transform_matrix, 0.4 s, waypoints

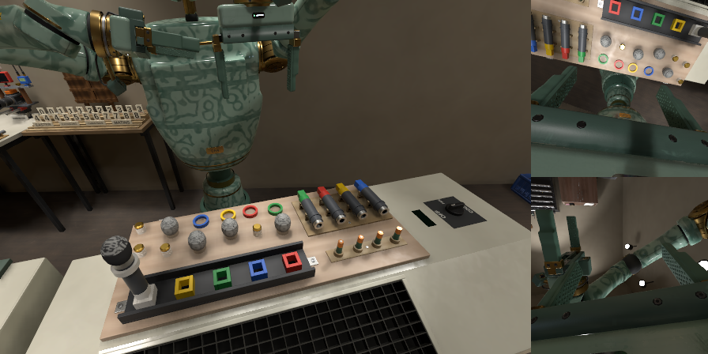R 369 -7 466, -9 97 -22, -97 -14 -21, 110. L 470 104 410, 0 0 -100, 0 -100 0, 110. Base. Camera 902 18 523, -80 17 -58, 23 97 -4
right matrix: 0.236 -0.968 -0.087 0.369 -0.195 -0.135 0.972 -0.007 -0.952 -0.212 -0.220 0.466; gripper: 0.110
left matrix: 1.000 0.001 0.001 0.470 0.001 -1.000 0.001 0.104 0.001 -0.001 -1.000 0.410; gripper: 0.110
base: 0.000 0.000 0.000

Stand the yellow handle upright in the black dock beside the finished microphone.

right matrix: -0.617 -0.723 0.311 0.434 0.157 0.274 0.949 0.000 -0.771 0.634 -0.056 0.461
left matrix: 1.000 0.001 0.001 0.470 0.001 -1.000 0.000 0.104 0.001 0.000 -1.000 0.410
